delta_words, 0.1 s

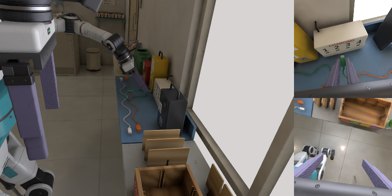R -155 209 283, 0 100 0, 25 0 -97, 128. L 26 411 884, 57 82 3, 7 -1 -100, 17. Base. Camera 488, 4 46 89, 100 -8 0

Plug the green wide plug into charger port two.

R right 1 L right 15 down 15 away 11 tipaway 1 ccw 5 close 17 B500500500
